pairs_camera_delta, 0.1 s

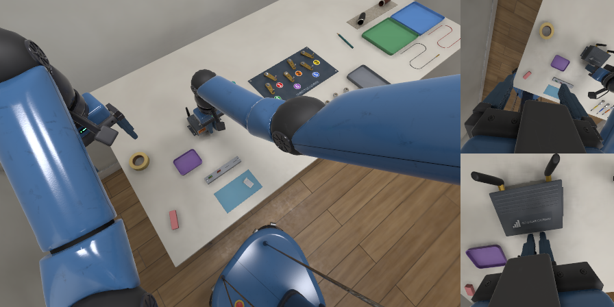R -67 -96 762, 1 42 91, 80 -55 24, 12. L -254 -10 438, 2 41 91, 64 -70 31, 94. Base. Camera 1491, -1 -41 -91

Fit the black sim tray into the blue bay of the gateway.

R: position x=+14 y=+11 z=-20 rotation rx=+0.1 ry=-0.1 rz=+0.0 grip=+28 | L: position x=+0 y=+0 z=+0 | base forward=+0 left=+0 turn_left=+0.0
